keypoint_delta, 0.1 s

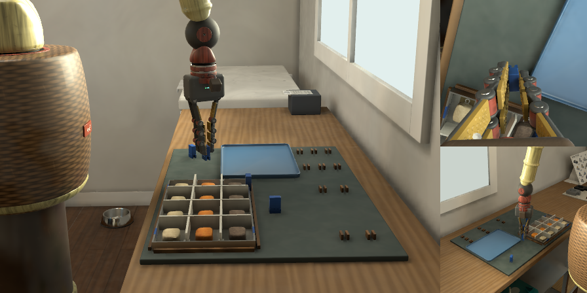R -44 395 1370, 0 100 0, 92 0 40, 12. Camera 487, -1 28 96, 100 2 0

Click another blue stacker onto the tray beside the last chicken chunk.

R475487461509500507489501493
